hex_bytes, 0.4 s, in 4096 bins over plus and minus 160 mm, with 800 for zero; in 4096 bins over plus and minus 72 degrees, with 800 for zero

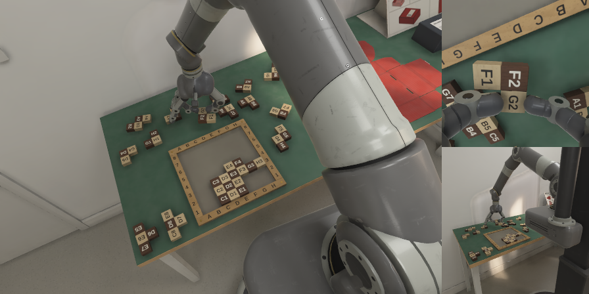R -149 710 623, -3 100 0, -100 -3 1, 21, tips 0 -25 158, 30 103 173, 0 19 160, -30 104 172. Base. Camera 775, -10 83 55, 99 12 0

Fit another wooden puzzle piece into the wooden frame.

A976137ED7FE7F09ACF468008008008007EA80C8008008008007D680F800800800
